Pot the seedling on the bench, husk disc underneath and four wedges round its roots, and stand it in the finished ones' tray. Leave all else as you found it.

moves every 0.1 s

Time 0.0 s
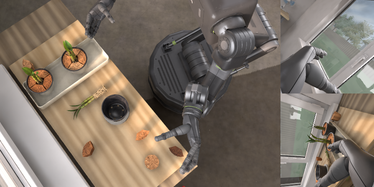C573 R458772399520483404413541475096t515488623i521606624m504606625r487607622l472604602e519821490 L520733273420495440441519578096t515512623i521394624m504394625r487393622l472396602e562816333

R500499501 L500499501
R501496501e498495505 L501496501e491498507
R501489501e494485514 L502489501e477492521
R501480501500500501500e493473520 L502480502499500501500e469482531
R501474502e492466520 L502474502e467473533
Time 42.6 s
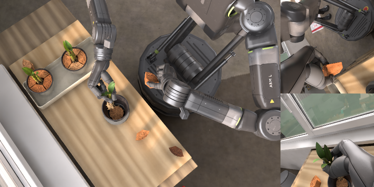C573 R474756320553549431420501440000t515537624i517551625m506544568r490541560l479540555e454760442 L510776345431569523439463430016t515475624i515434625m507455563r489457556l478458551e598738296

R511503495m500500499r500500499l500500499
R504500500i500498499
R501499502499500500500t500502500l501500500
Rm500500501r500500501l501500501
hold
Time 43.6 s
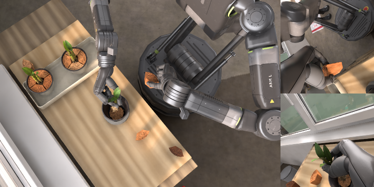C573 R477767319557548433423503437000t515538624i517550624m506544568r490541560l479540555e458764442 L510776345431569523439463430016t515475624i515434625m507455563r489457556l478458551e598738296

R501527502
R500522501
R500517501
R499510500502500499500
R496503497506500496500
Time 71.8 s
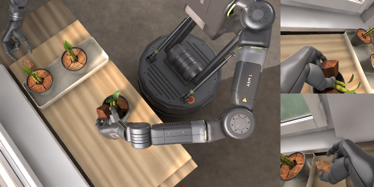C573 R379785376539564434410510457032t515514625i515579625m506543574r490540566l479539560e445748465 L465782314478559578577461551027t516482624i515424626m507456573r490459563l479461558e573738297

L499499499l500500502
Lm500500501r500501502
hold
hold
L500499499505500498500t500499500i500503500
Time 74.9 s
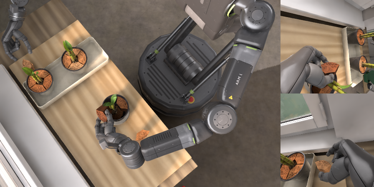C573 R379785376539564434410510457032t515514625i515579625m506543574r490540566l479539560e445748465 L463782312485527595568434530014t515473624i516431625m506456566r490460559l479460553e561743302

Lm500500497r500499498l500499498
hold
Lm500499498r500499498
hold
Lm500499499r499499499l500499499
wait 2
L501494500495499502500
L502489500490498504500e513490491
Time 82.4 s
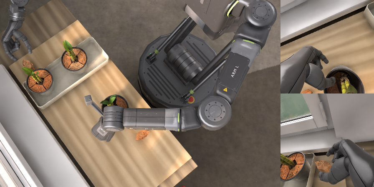C573 R379785376539564434410510457032t515514625i515579625m506543574r490540566l479539560e445748465 L465787308514587547564455563027t515482624i515424625m506457574r490460566l479461559e553725301

L504479497502499507500
L509484499504499512500
L512490501505498516500
L513494503506498517500e539507488
L513496504506498518500
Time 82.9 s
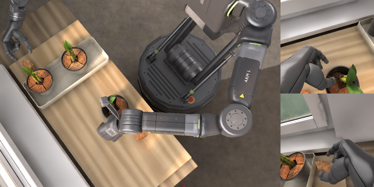C573 R379785376539564434411510457032t515514625i515579625m506543574r490540566l479539560e445748465 L468781309492584554572467562027t515482624i515424625m506457574r490460566l479461559e567726296

L513496504506498518500
L513496504506498518500
L513497504506498518500
L512497504506498518500
L512498504506498518500
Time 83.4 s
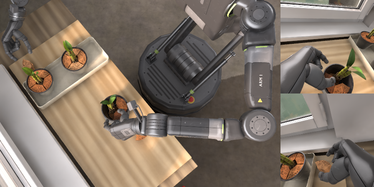C573 R379785376539564434410510457032t515514625i515579625m506543574r490540566l479539560e445748465 L473780311465571561577485562027t515482624i515424625m506457574r490460566l479461559e586732294

L512497504506498518500
L512498504506498517500
L510497504506499516500
L508499503504499512500
L505499502502499507500
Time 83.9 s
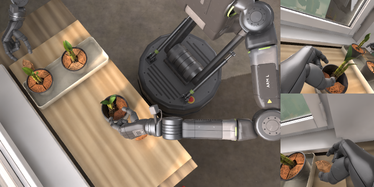C573 R379785376539564434410510457032t515514625i515579625m506543574r490540566l479539560e445748465 L477778312447554565577500563027t515482624i515424625m506457574r490460566l479461559e599738296

hold
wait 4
L500499501
hold
hold
hold
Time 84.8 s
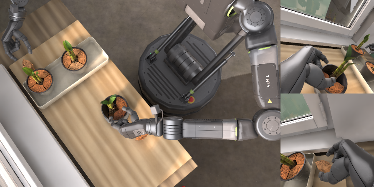C573 R379785375539564434410510457032t515514625i515579625m506543574r490540566l479539560e445748465 L477778313446553566577500563027t515482624i515424625m506457574r490460566l479461559e599738296

L496501503501505500500
L491502507502511500500
L488502510502515501500
L488502510501514501500
L490502512501511501500
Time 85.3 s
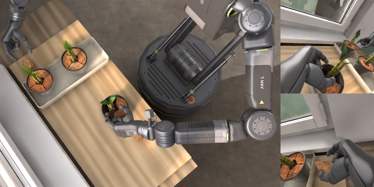C573 R379785376539564434410510457032t515514625i515579625m506543574r490540566l479539560e445748465 L473780316459551575587499549027t515482624i515424625m506457574r490460566l479461559e592747298

L492501513501507501500
L494501513
L495500512e493498500
L497500508
hold
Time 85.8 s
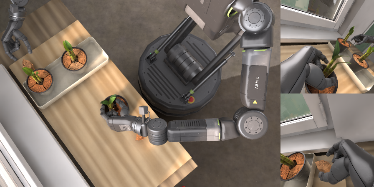C573 R379785376539564434410510457032t515514625i515579625m506543574r490540566l479539560e445747465 L470780322463550578590500543027t515482624i515424625m506457574r490460566l479461559e587748299

hold
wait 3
Lt500497500i500502500
Lt500495500i500504500
Lt500495500
Lt500495500i500504500
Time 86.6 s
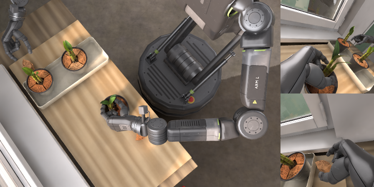C573 R379785376539564434410510457032t515514625i515579625m506543574r490540566l479539560e445748465 L470781322463550578590500543021t515478624i515427625m506457574r490460566l479461559e587748299

Lt500496500i500504500
Lt500496500
Lt500496500i500504500
Lt500496500
Lt500495500i500504500
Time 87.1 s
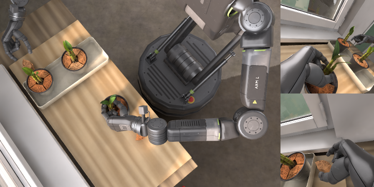C573 R379785376539564434410510457032t515514625i515579625m506543574r490540566l479539560e445748465 L470781322463550578590500543013t515472625i516432625m506457574r490460566l479461559e587748299

Lt500495500i500504500
Lt500496500
Lt500500499i499500500
Lt500496499i500504499m500500499r500500499l500500499
Lt500493498i501507498m500500497r500500497l500500497
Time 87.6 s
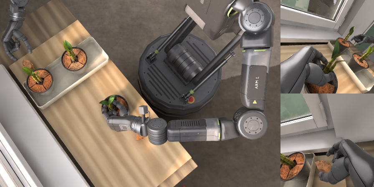C573 R379785376539564434410510457032t515514625i515579625m506543574r490540566l479539560e445748465 L470781322463550578590500543008t515469624i515435625m506457574r490460566l479461559e587748299

Ll501500497
Lm500500497r500500497
Lm500500497r500500497l501499498
Lm500500497l500500498
Lm500500497r500500497l500500498
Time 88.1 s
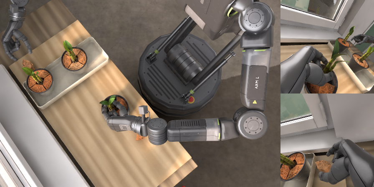C573 R379785376539564434410510457032t515514625i515579625m506543574r490540566l479539560e445748465 L470781322463550578590500543007t515468624i516436625m507457569r490460561l479460555e587748299

Lm500500497l500500498
L501498500
L501496500m500499498r500499498l500499499
L503495500
L507496500
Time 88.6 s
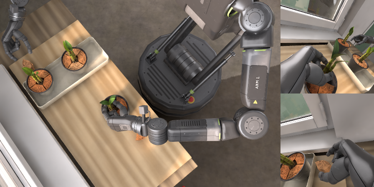C573 R379785376539564434410510457032t515514625i515579625m506543574r490540566l479539560e445748465 L470780322463550578590500543008t515468624i516436625m507456565r490459558l478459553e588748299

L510498499m500500499r500499499l500499499
L511499499
L509500499
L505501499
L501502500t502494499r500499500
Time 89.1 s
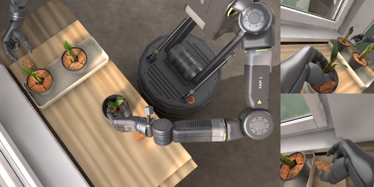C573 R379785376539564434410510457032t515514625i515579625m506543574r490540566l479539560e445748465 L474780321463550578590500543007t514468624i516436625m507456565r490458558l478458552e592748299

L500502501
L500502501
hold
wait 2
L501498501
L501494501500500499500
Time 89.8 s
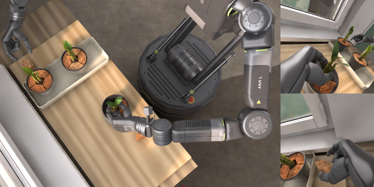C573 R379785376539564434410510457032t515514625i515579625m506543574r490540566l479539560e445748465 L473780321463550578590500543007t515468624i516435625m507456565r490458558l478458552e591748299

L501492501501500496500
L501491501502500493500
L500493501502500493500t503493498
L500497501502500495500
hold
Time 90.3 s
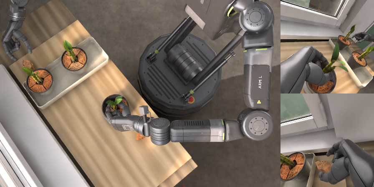C573 R379785376539564434410510457032t515514625i515579625m506543574r490540566l479539560e445748465 L473778322467551580590490543007t515468624i516435625m507456565r490458558l478458552e589743297

hold
hold
L501498502
L500498503500500499500
L501498503501500496500
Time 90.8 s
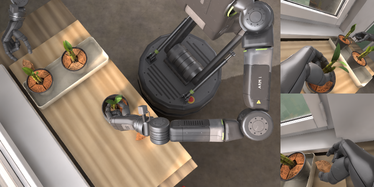C573 R379785376539564434410510457032t515514625i515579625m506543574r490540566l479539560e445748465 L473778322468551580590488543007t515468624i516435625m507456565r490458558l478458552e589743297

L502498502502501493500
L502498501502500493500
L501499501502500495500
hold
hold
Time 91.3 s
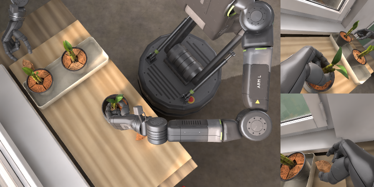C573 R379785376539564434410510457032t515514625i515579625m506543574r490540566l479539560e445748465 L474777323473551582588480542008t515468624i516435625m507456565r490458558l478458552e587741296

hold
L498501498502500497500
L495503496504500494500
L495505496505500493500
L496505498504500494500
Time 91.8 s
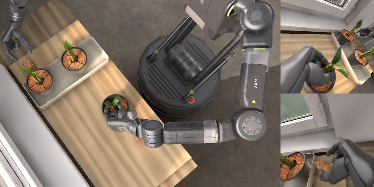C573 R379785376539564434410510457032t515514625i515579625m506543574r490540566l479539560e445748465 L472779321476548584587471541008t515468624i516435625m507456565r490458558l478458552e583741297

L498504499
L500503500501500499500
hold
hold
hold
hold
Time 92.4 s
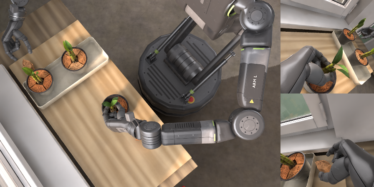C573 R379785376539564434410510457032t515514625i515579625m506543574r490540566l479539560e445748465 L471780321477547585586469540008t515469624i516436625m507456565r490458558l478458552e582742297

hold
L502499500
L502498500e500496498
L503498501500500499500
L504499501501500498500t504493498i500505499
L505499501
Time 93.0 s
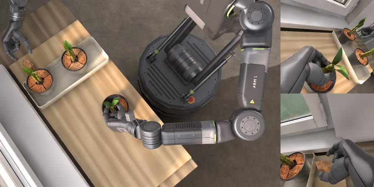C573 R379785376539564434410510457032t515514625i515579625m506543574r490540566l479539560e445748465 L472780321478547585586468540008t515468624i516435625m507456565r490458558l478458552e582740296

L506499502501500498500
L506499502
L506500502
L504501501500500499500
L503501501
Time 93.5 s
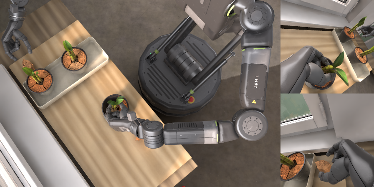C573 R379785376539564434410510457032t515514625i515579625m506543574r490540566l479539560e445748465 L474780322478547586585466540009t516469624i516434625m507456565r490458558l478458552e584740296

hold
hold
hold
L499500500499500501500
L496500499499500503500
L495499499499500505500
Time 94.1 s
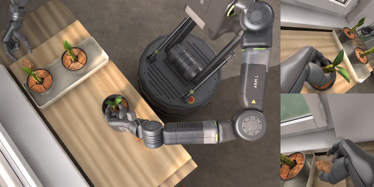C573 R379785376539564434410510457032t515514625i515579625m506543574r490540566l479539560e445748465 L473780322477547585586469540009t517469624i516434625m507456565r490458558l478458552e583740296

L495499499499500504500t501493498
L497499499499500503500
hold
Lt499494499i501507498
hold
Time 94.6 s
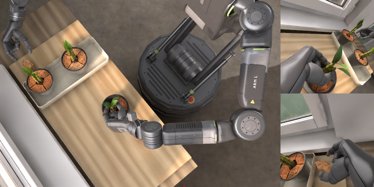C573 R379785376539564434410510457032t515514625i515579625m506543574r490540566l479539560e445748465 L471780321475547585587472541008t518469624i515434625m507456565r490458558l478458552e583742297

hold
Lt499497499i500503499
Lt501500499i500499500
Lt501501499i500499500
Lt500501500i500498500
Lt500502500i500498500
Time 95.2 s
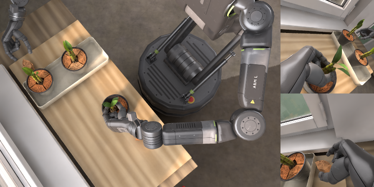C573 R379785376539564434410510457032t515514625i515579625m506543574r490540566l479539560e445748465 L471780321475547585587472541011t518470624i515433625m507456565r490458558l478458552e583742297

Lt500503500i500497500
Lt499510500i500492500m500501504r500501502l500501502
Lt498515500i500488500m500500506r500502504l501503503
Li500491500m500500506r500502504l501502504
Lm500500505r500502504l500500502
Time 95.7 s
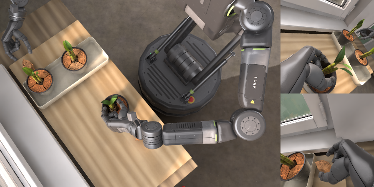C573 R379785376539564434410510457032t515514625i515579625m506543574r490540566l479539560e445748465 L471780321475547585587472541030t516484624i515421625m507456570r490460561l479461555e583742297

Lm500500504r500501503l500500502
Lt499501500l500501502
Lr500500502l501501503
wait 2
Lr500499501
L503498496
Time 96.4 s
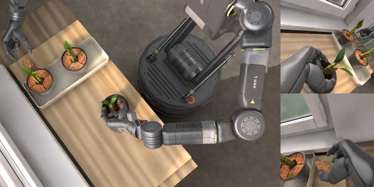C573 R379785376539564434410510457032t515514625i515579625m506543574r490540566l479539560e445748465 L471780321475547585587472541033t515487624i515420625m507456574r491460565l479461559e583742297

L507496487
L505495480498501499500
L498497477496503497500
L486499479493507495500
L475502483490510492500
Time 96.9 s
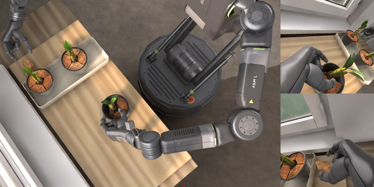C573 R379785375539564434410510457032t515514625i515579625m506543574r490540566l479539560e445748465 L471780312481553583588471538033t515487624i515420625m507456574r491460566l479461559e578741297

L471503492488512491500
L474503502488512491500e448482512
L479503511487512490500e453481513
L482502517487512490500
L486505520487512490500
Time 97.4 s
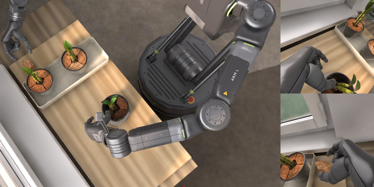C573 R379785376539564434410510457032t515514625i515579625m506543574r490540566l479539560e445748465 L459783313510570571589462525033t515487624i515420625m507456574r491460566l479461559e552733303

L490506520487512491500
L495511519489511492500
L501515515491509493500
L505519509494506495500
L505521503
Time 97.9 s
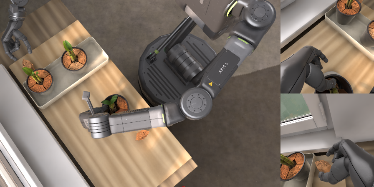C573 R379785376539564434410510457032t515514625i515579625m506543574r490540566l479539560e445748465 L457790320531578554587454517033t515487624i515420625m507456574r491460566l479461559e541731310

L505521501
L504517500
L505512499
L506506500
L507502500
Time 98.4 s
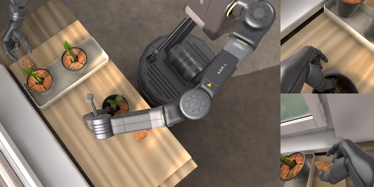C573 R379785376539564434410510457032t515514625i515579625m506543574r490540566l479539560e445748465 L459798320531579553587454517033t515486624i515420625m507456574r491460566l479461559e541735310

L508501500
L507500500
Lt499503501
Lt499505501
Lt498507501
hold
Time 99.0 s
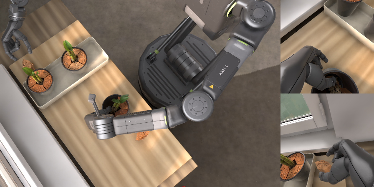C573 R379785376539564434410510457032t515514625i515579625m506543574r490540566l479539560e445748465 L460798320531578554587454517029t517482624i515420625m507456574r491460566l479461559e543735309

Lt498509500
Lt497509500
Lt497510500
Lt497510500
Lt496511500
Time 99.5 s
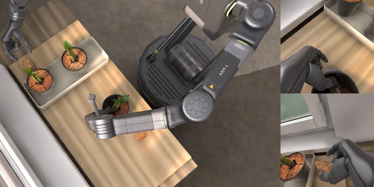C573 R379786376539564434410510457032t515514625i515579625m506543574r490540566l479539560e445748465 L460798320531579554587454517030t516483624i515420625m507456574r491460566l479461559e543735309

L503500500t496511500
L502499500t496512500
L502498501
L503498501t496511500
L504498500t496510500
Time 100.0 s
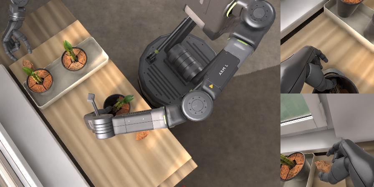C573 R379785376539564434410510457032t515514625i515579625m506543574r490540566l479539560e445748465 L460797320531578554587454517034t516488625i515420625m507456574r491460566l479461559e543735309

L505498500
Lt496509499
Lt495509499
L504500500
Lt495508500
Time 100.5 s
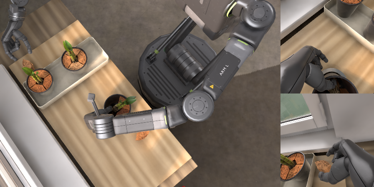C573 R379785376539564434410510457032t515514625i515579625m506543574r490540566l479539560e445748465 L460796320531579554587454517035t515488624i515420625m507456574r491460566l479461559e543734309

hold
Lt496507500
L503501500
L502502500
L501503501
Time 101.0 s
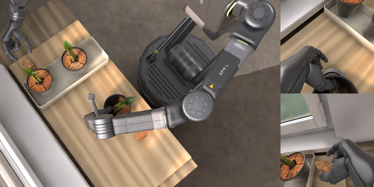C573 R379785376539564434410510457032t515514625i515579625m506543574r490540566l479539560e445748465 L460797320531578554587454517035t515488624i515420625m507456574r491460566l479461559e543734309

L501503501
L501502500t496506500
L501502500
L500501501t497505500
L500500501t497504500
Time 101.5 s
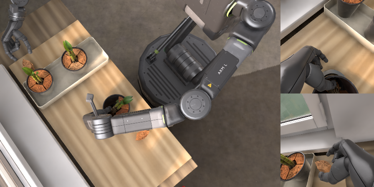C573 R379785376539564434410510457032t515514625i515579625m506543574r490540566l479539560e445748465 L459797320531578554587454517037t513490625i515420625m507456574r491460566l479461559e541735310

L500499500t498503500
L499499500t499502499
L499498500t500501499e495496503
L499497501t501498500
Lt502497500
